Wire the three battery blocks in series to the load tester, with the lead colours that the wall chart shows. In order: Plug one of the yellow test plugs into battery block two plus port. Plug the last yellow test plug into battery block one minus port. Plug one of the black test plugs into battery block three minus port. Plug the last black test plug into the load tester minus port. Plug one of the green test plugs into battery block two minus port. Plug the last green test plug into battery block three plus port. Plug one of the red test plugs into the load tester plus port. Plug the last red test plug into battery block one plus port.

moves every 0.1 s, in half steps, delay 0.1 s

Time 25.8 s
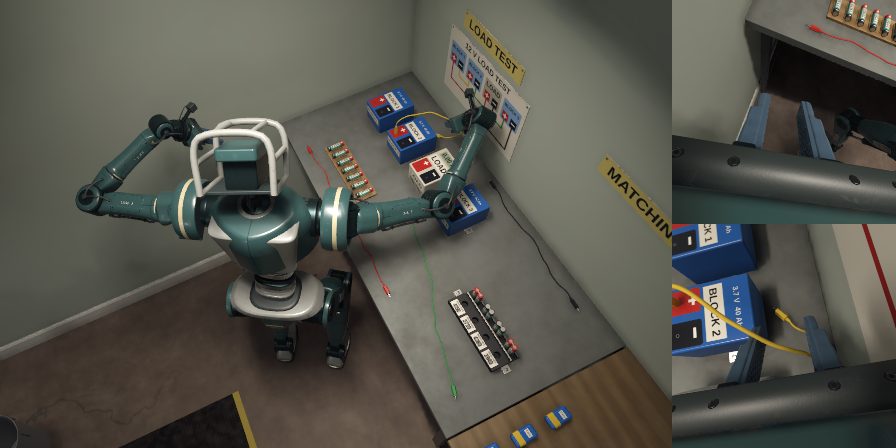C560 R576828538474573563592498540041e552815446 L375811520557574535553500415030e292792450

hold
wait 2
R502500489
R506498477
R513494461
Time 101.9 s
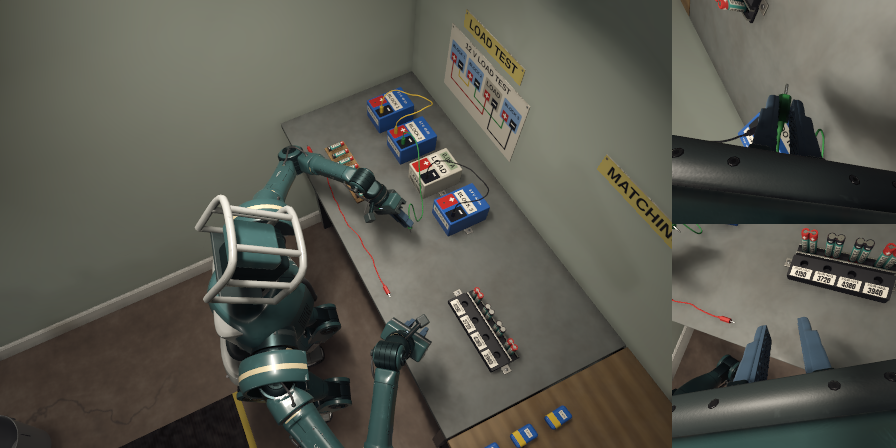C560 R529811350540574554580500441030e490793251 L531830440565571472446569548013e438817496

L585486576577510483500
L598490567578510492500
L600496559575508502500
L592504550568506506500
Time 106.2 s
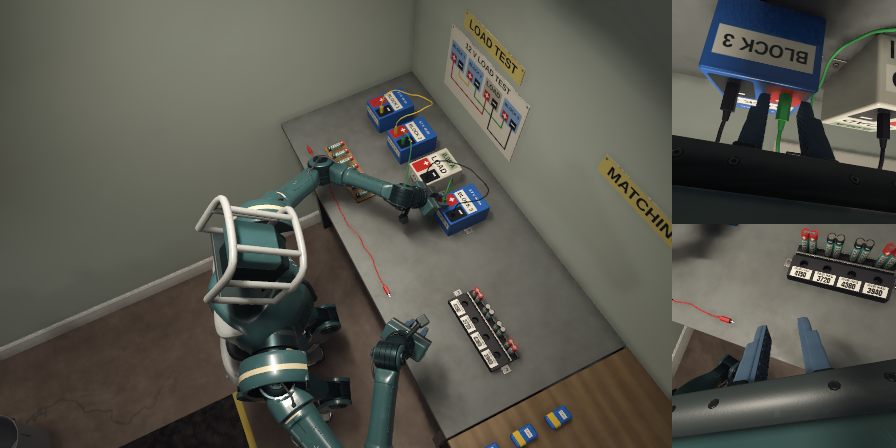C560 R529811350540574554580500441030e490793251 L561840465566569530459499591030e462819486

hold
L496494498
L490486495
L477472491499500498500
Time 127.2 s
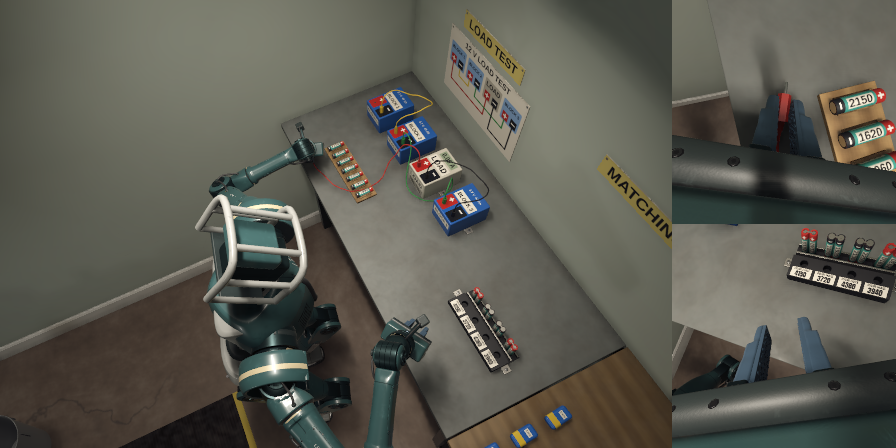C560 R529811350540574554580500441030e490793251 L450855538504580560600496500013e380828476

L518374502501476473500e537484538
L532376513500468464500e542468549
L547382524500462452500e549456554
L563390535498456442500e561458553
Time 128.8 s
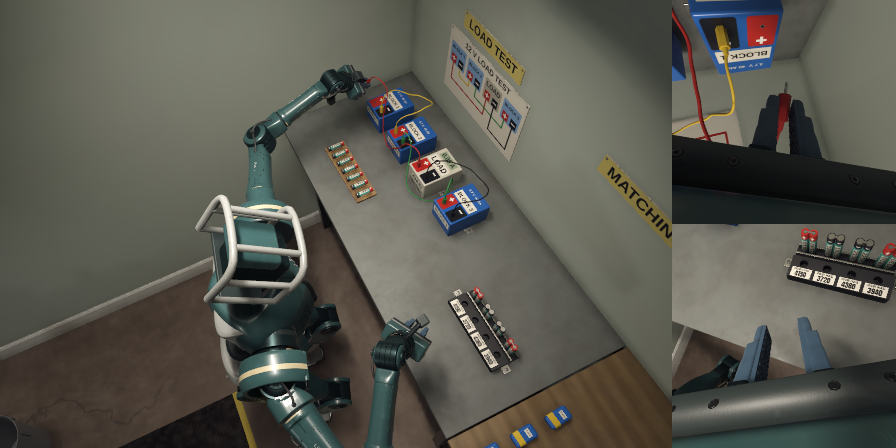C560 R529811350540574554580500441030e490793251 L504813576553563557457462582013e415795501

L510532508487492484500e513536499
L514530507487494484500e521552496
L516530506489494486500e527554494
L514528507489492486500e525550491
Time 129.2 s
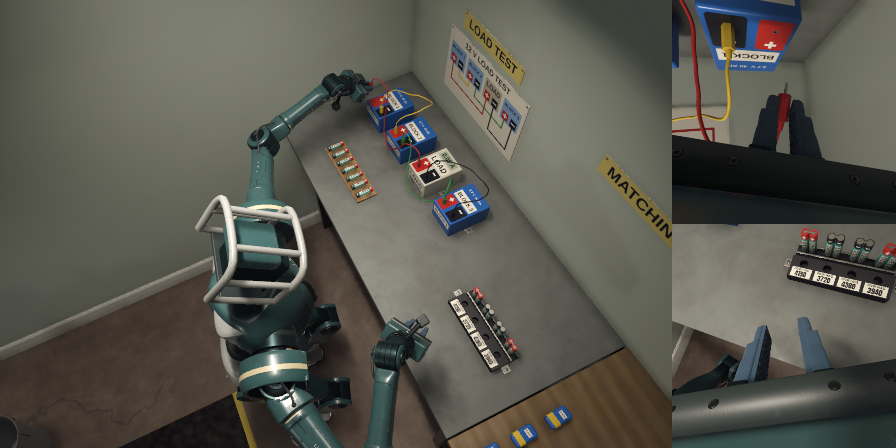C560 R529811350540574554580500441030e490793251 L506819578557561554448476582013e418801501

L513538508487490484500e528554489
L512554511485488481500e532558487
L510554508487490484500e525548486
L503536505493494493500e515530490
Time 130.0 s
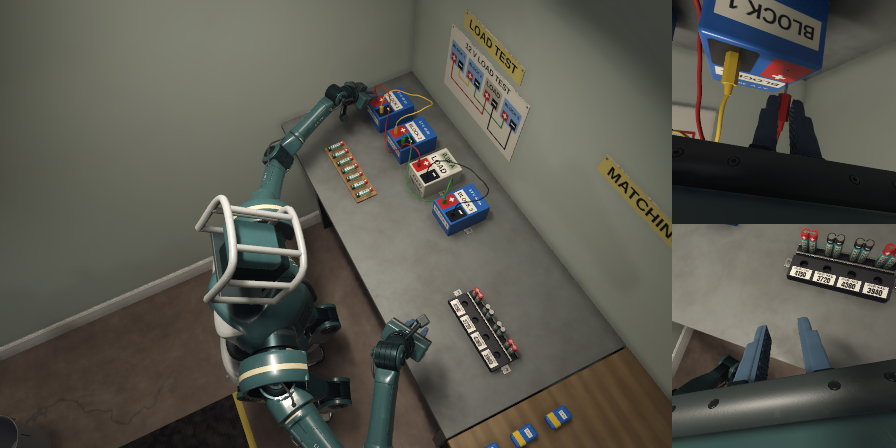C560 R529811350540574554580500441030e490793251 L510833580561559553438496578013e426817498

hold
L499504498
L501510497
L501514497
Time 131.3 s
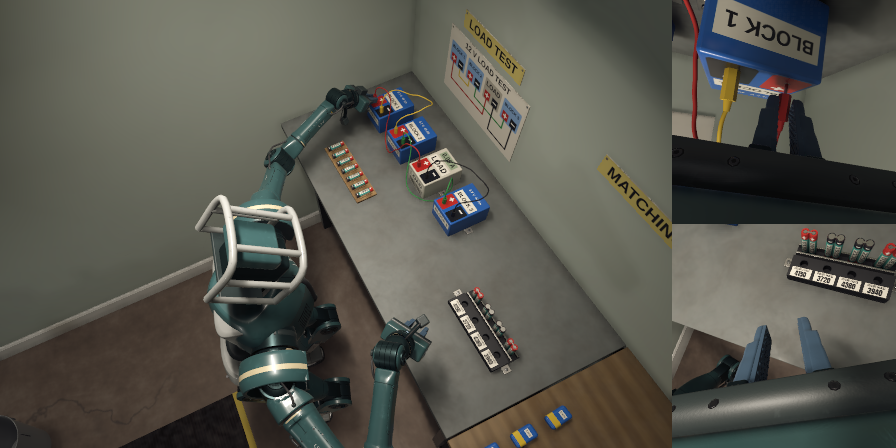C560 R529811350540574554580500441030e490793251 L510837580561559553437495578013e427820496

L499524498
L499528498
L499532498
L499536498
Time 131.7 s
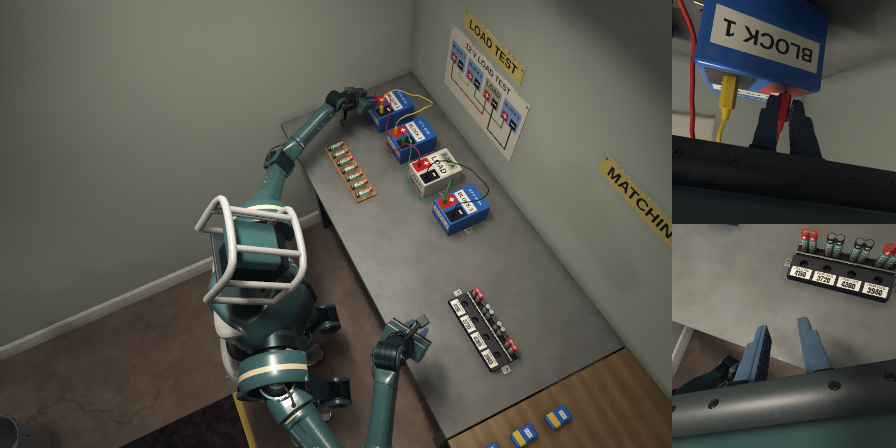C560 R529811350540574554580500441030e490793251 L510839580562557554437495578013e426821496

hold
hold
L500522500
L500514500
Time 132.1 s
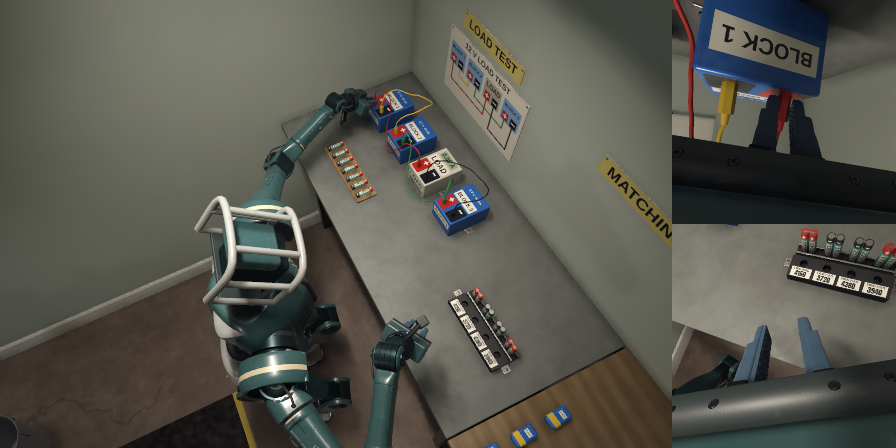C560 R529811350540574554580500441030e490793251 L509840580563556554437495578013e426822495

L502506499
L502498499
L502496499
hold
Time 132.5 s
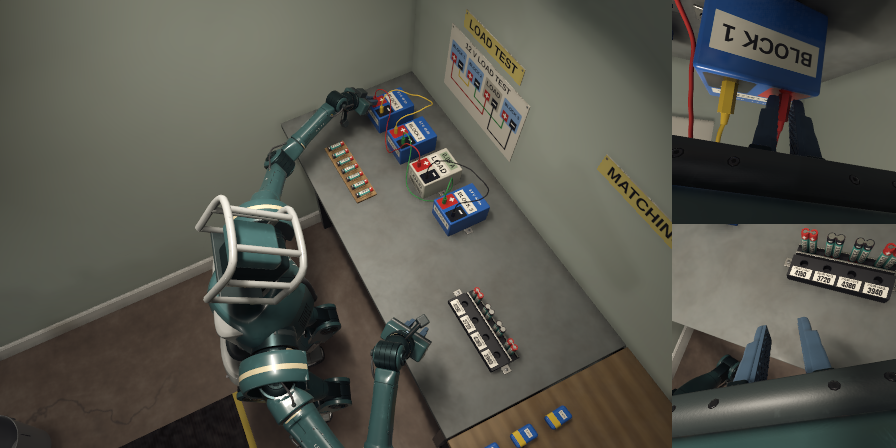C560 R529811350540574554580500441030e490793251 L510840580561559553437495578013e426821496

hold
L500496500500502500517
hold
hold
hold
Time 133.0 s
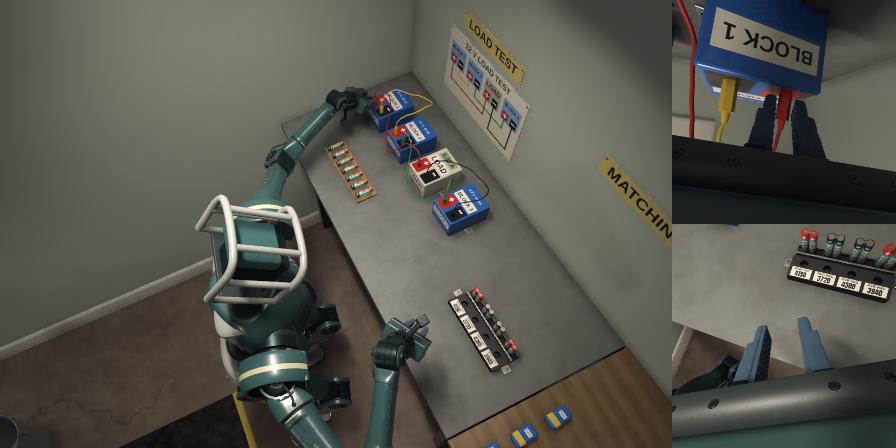C560 R529811350540574554580500441030e490793251 L510839580562559552438496578022e427821496

hold
hold
L496496498
L490490492
L482476483e481512496
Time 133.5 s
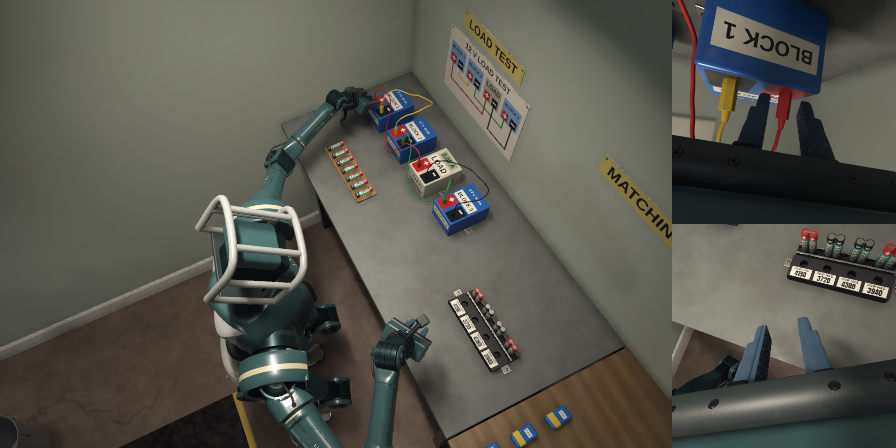C560 R529811350540574554580500441030e490793251 L509839580561559552438495578030e426821496

L473460472e481530486
L463448457500500500512e488548477
L455440441e492556469
L449438426500498500523e502558466
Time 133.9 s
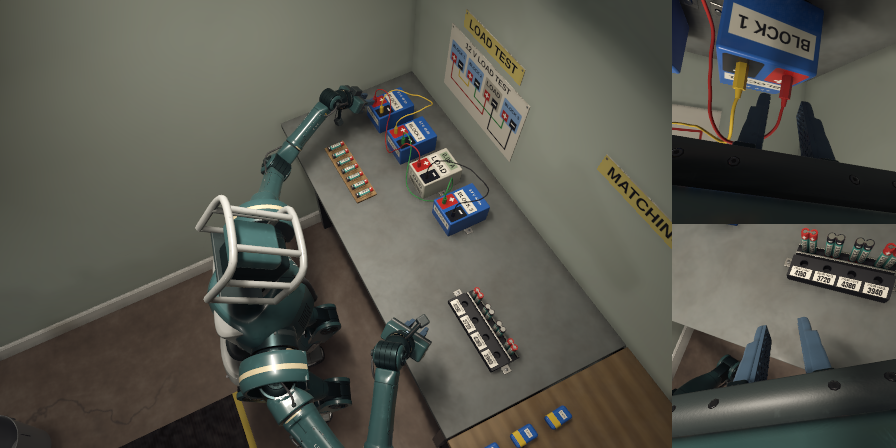C560 R529811350540574554580500441030e490793251 L504831574562559552438495579031e422826493

L447436415e511558462
L448440409497498499516e520548465
L455442412e526536474
L465454427500500500515e524522482
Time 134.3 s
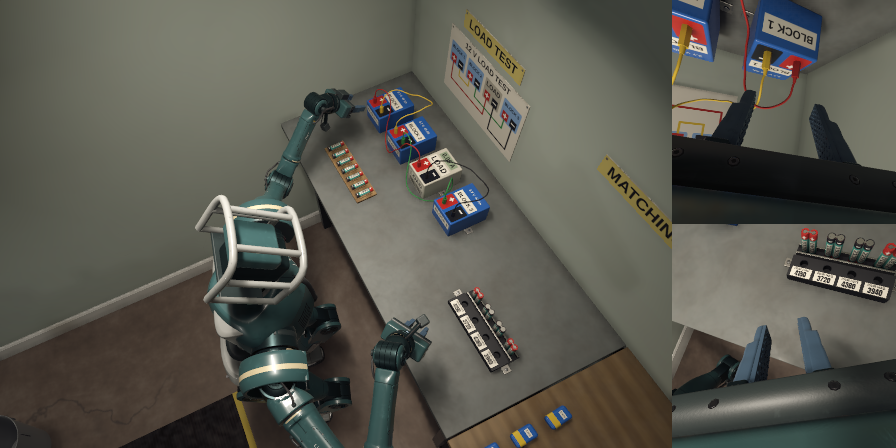C560 R529811350540574554580500441030e490793251 L493818557561559553437496578063e424838486

L476470449e520512490
L489482472e514504496
L497494488
hold
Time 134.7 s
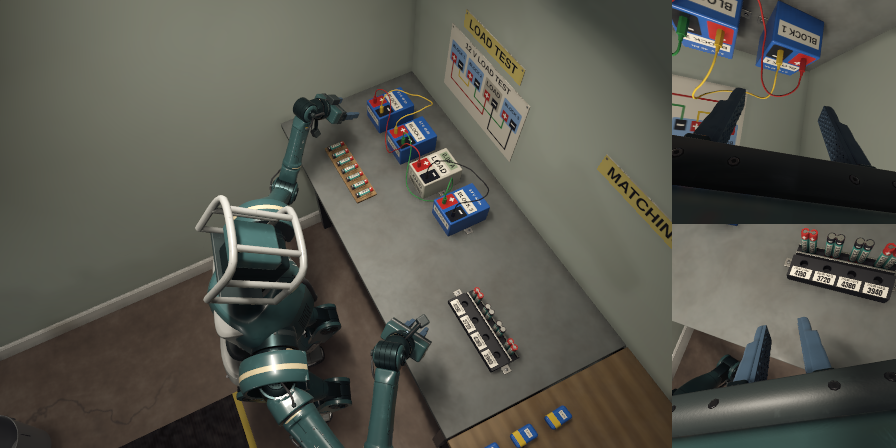C560 R529811350540574554580500441030e490793251 L487810545561559553437495578078e428842483

hold
hold
hold
hold
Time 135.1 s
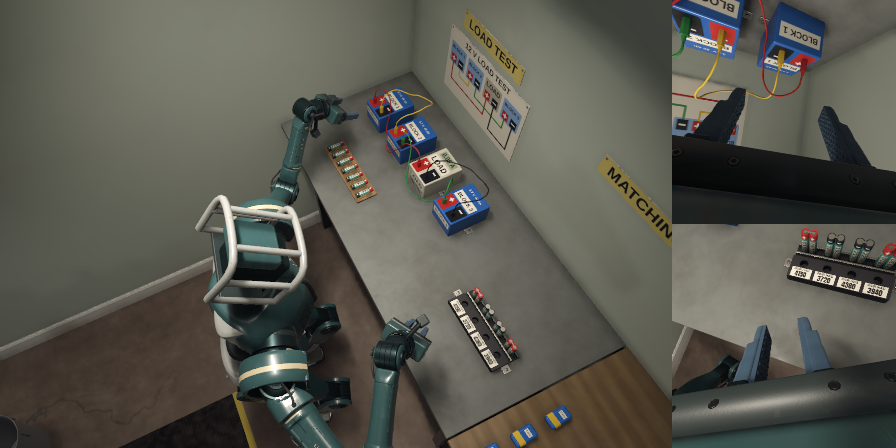C560 R529811350540574554580500441030e490793251 L487810545561559553437495578078e428842483

hold
hold
hold
hold
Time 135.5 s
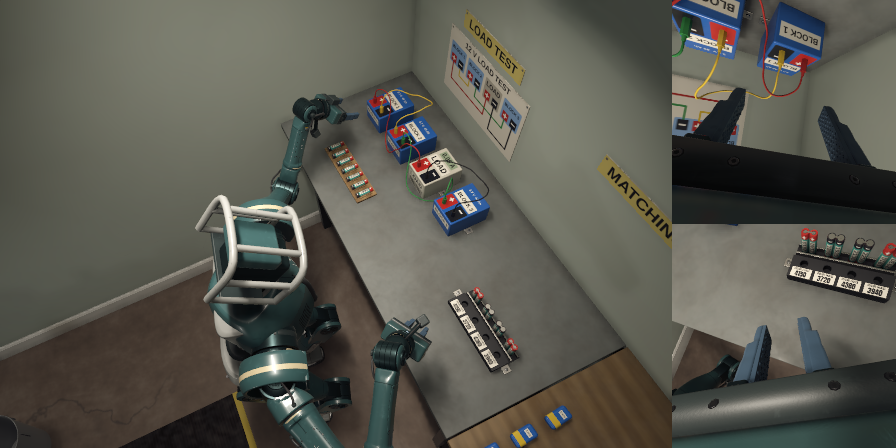C560 R529811350540574554580500441030e490793251 L487810545561559553438495578078e428842483

done
